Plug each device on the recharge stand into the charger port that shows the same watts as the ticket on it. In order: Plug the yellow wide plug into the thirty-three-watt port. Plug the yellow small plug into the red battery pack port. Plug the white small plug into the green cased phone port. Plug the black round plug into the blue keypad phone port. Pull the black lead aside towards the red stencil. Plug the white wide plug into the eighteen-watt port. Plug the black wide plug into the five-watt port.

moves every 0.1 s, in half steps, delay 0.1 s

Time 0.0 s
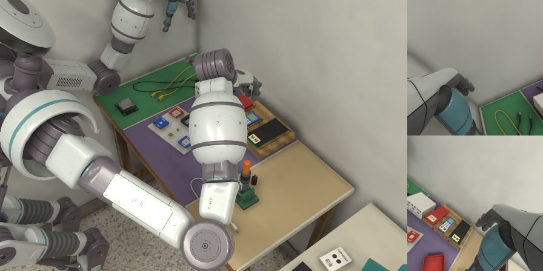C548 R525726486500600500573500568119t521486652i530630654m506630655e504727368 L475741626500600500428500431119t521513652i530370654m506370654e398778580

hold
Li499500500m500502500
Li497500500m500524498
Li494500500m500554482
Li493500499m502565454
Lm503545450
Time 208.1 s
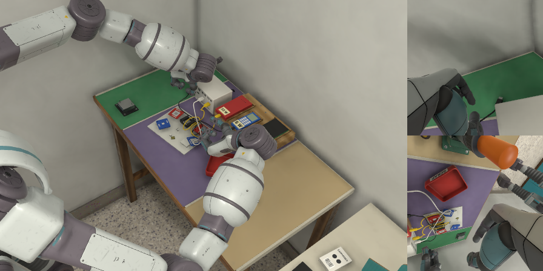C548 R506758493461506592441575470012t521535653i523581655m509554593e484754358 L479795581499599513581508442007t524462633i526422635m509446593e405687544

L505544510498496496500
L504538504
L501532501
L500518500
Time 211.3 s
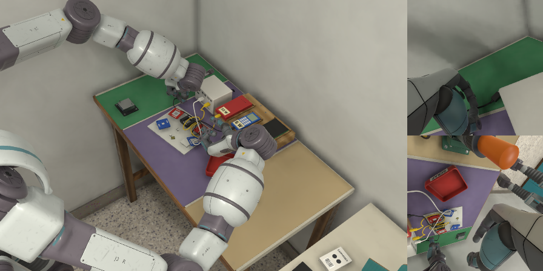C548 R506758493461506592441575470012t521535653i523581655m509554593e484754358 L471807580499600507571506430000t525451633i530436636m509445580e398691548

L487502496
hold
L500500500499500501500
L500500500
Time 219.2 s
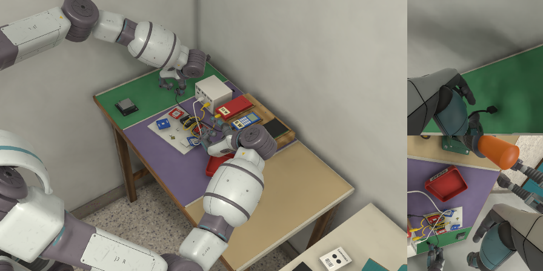C548 R506758493461506592441575470012t521535653i523581655m509554593e484754358 L466800585495600503586506450007t524462633i527423635m509446593e398690548

L500502500t500501500i499498500
L500508500t500505500i499495500
L500512500t500508500i499492500
L500512500t500510500i499490500
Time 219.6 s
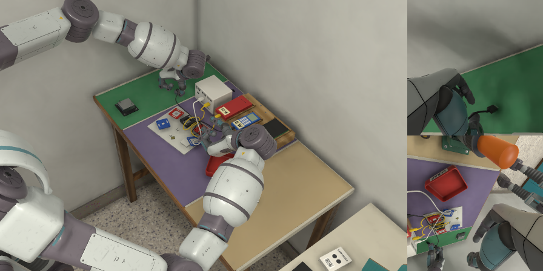C548 R506758493461506592441575470012t521535653i523581655m509554593e484754358 L466802585495600503586506450014t524466633i526417635m509446593e398691548

L500510500t500511502i499490500
L500510500i499493501
Li499496501
hold
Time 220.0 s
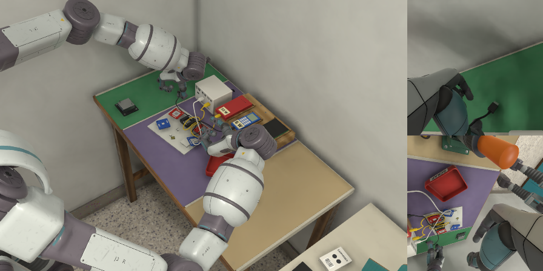C548 R506758493461506592441575470012t521535653i523581655m509554593e484754358 L466804585495600503586506450029t524476635i524408636m509446593e399692547

hold
hold
hold
hold
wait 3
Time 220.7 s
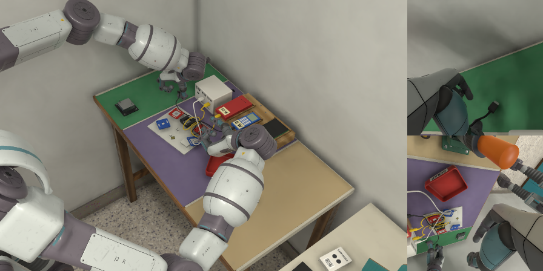C548 R506758493461506592441575470012t521535653i523581655m509554593e484754358 L466804585495600503586506450030t524477635i524407636m509446593e399692547

hold
hold
hold
L501500499
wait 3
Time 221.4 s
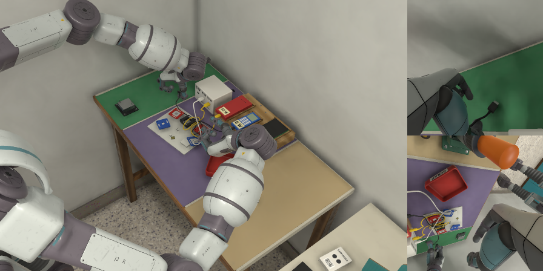C548 R506758493461506592441575470012t521535653i523581655m509554593e484754358 L467804585495600503586506450030t524477635i524407636m509446593e399692547

L501506501
L506514500
L508518500
L516518501
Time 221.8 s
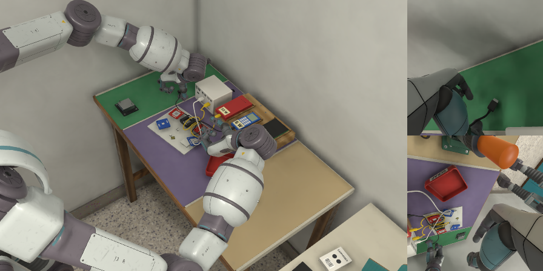C548 R506758493461506592441575470012t521535653i523581655m509554593e484754358 L467805585495600503586506450030t524477635i524407636m509446593e400694546

L518516504499498499500
L516514504497496497500
L510506504
hold
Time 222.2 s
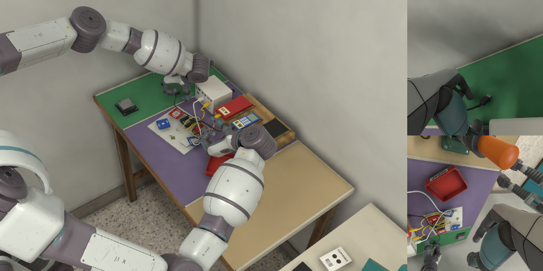C548 R506758493461506592441575470012t521535653i523581655m509554593e484754358 L471809586496600501587504451030t524477635i524407636m509446593e403697543

hold
hold
hold
hold
L499498501500496497500t500497498i500503499
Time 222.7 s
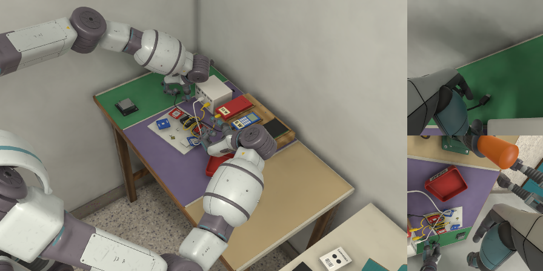C548 R506758493461506592441575470012t521535653i523581655m509554593e484754358 L471808586497600502587504451030t524477635i524407636m509446593e404698542

L497494503498492496500t500494498i501506499
L499494504498486496500t500491499i501509499
L499496504497478497500t500491500i501510500
L500498503496472496500t500491500i501505500
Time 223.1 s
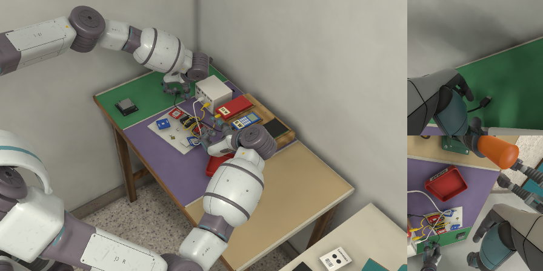C548 R506758493461506592441575470012t521535653i523581655m509554593e484754358 L470807587499600501590502456021t524471634i525413636m509446593e403697543

L500498503494468495500i501505500
L502500504494466495500t500504499i500502499m500500499
L502502504494466495500m499500500
L500500503493468496500t500502500i500501500
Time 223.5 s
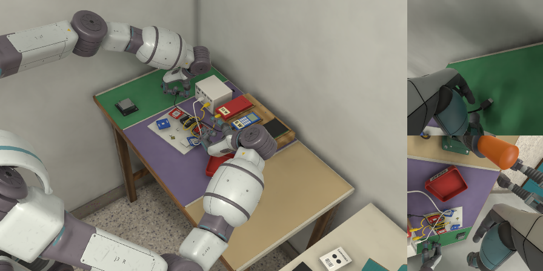C548 R506758493461506592441575470012t521535653i523581655m509554593e484754358 L471807587503600497598496481012t524466633i526420635m509446592e406702540

L501500501493470496500t500497500m500500501
L501502501497476497500t500496500
L503502500499484499500t501500500i500501500
L503502500500492500500t501498499i501504499m500500498
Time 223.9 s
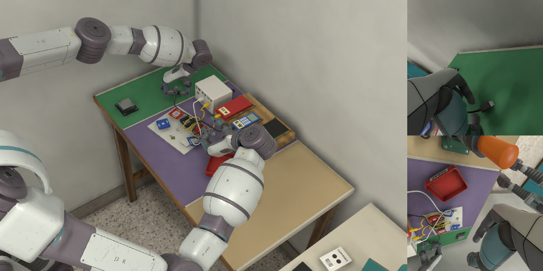C548 R506758493461506592441575470012t521535653i523581655m509554593e484754358 L471807588506600495600493499011t524465633i526421635m508446593e408704537

Lt500499500i500501500m500499500
Lt499500500m500500501
Lt499498500i499498500m500500501
Lt500498500i500499500
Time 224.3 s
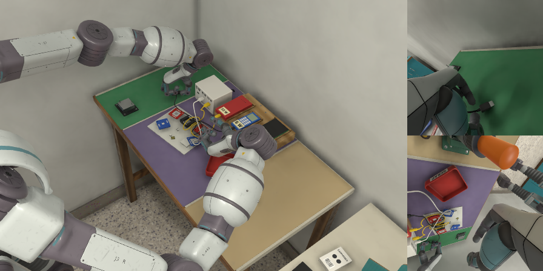C548 R506758493461506592441575470012t521535653i523581655m509554593e484754358 L471808588507600495600493503009t524464633i526422635m509445593e409705535

hold
L500500503t500499500i500503500
L500500506t500496500i500505500
L502502507
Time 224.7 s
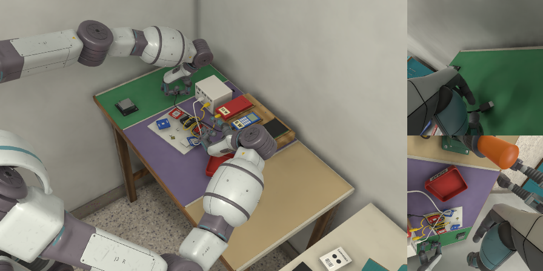C548 R506758493461506592441575470012t521535653i523581655m509554593e484754358 L471808588507600495600493503006t524461633i526424635m509446593e410705535

Lt500496500i501505500
Lt500497500i501505500
Lt500497500i501505500
L500498500t500497500i500505500
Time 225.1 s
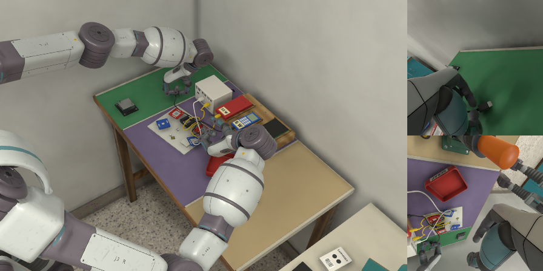C548 R506758493461506592441575470012t521535653i523581655m509554593e484754358 L472808589507600495600493503000t524457633i527430635m509446593e411706534

Lt500496500i500505500
Lt500496500i500505500
Lt500496500i501505499
Lt500495500
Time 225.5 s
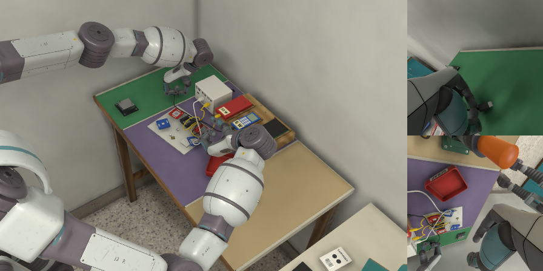C548 R506758493461506592441575470012t521535653i523581655m509554593e484754358 L472808589507600495600493503000t524454634i528435636m509446593e410706534

hold
Lt500498498
Lt501496497i501506496m500500497
Lt501493496i501507495m500501496
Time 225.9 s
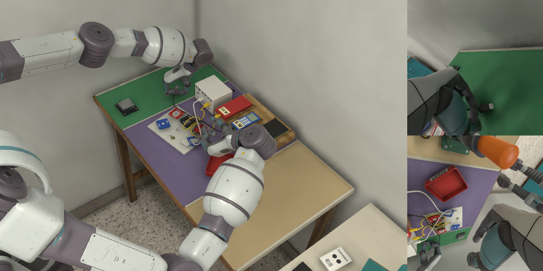C548 R506758493461506592441575470012t521535653i523581655m509554593e484754358 L472808589507600495600493503000t524453634i528435636m509446593e410706534

Li501507496m500500496
Lm500500496
Lt501492496i502508495m500500496
L501494496504504498500t501488494i502512493m500500496
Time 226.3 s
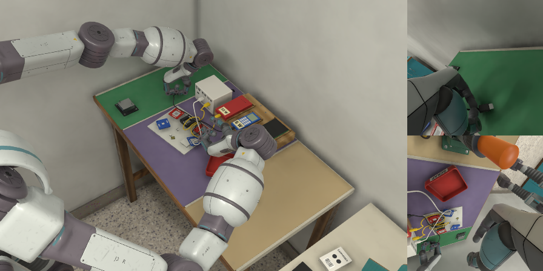C548 R506758493461506592441575470012t521535653i523581655m509554593e484754358 L472808589507600495600493503000t524453634i528435636m509446587e410706534

L500486492510508498500t501487493i502513492m500500496
L497480489511510497500i501513492m500500496
L497482486510510498500t500487493m500500496
L500484486510512498500
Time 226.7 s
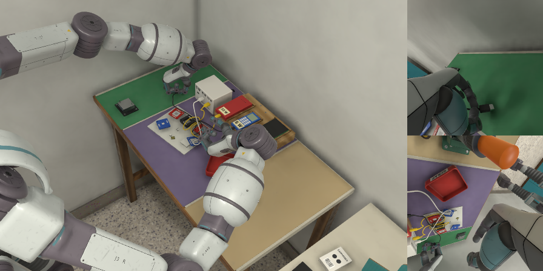C548 R506758493461506592441575470012t521535653i523581655m509554593e484754358 L472805587508600501600492497000t525453634i529436636m509446582e405701541

L502486483508514497500m500499498
L504486482507520496500m500499498
L505490480507528496500
L508488477508532494500m500499499
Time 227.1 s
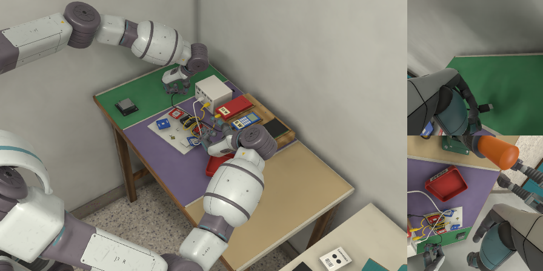C548 R506758493461506592441575470012t521535653i523581655m509554593e484754358 L472802584511599506598490483000t525452634i528436636m509445579e399695546

L509488476510534493500
L508488474510534493500
L506488476508534494500
L508492480507530496500e488474510
